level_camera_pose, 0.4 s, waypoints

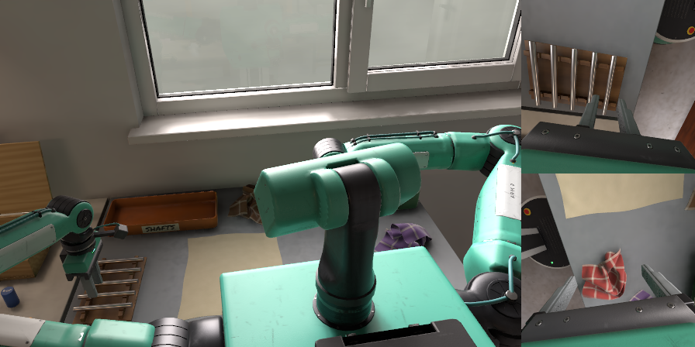R 131 677 811, 0 100 -1, -8 1 100, 110. L -420 733 720, 0 100 0, 4 0 -100, 31. Base. Camera 829, -2 52 85, 100 4 0
R533669453500600499492501600110 L395683430500600500504500400031 B500500500

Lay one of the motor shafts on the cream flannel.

L395700430500600501507501400031
